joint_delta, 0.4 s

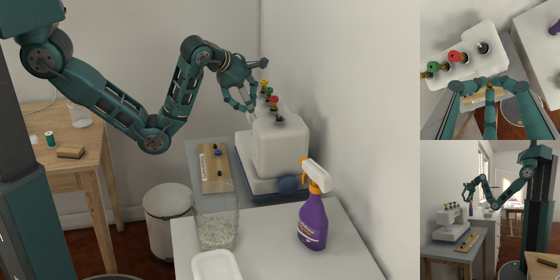R joints 50 37 121 28 -102 154, 447 -340 309, 28 -25 -93, -95 9 -31, 12, tips 0 -14 152, 11 6 152, -14 8 152. Torso joints 626. Base. Camera -475 -979 909, 64 55 -53, 62 -78 -5

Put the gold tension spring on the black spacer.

R496692149500500469488t500504498i495497497m502498499 B500500500
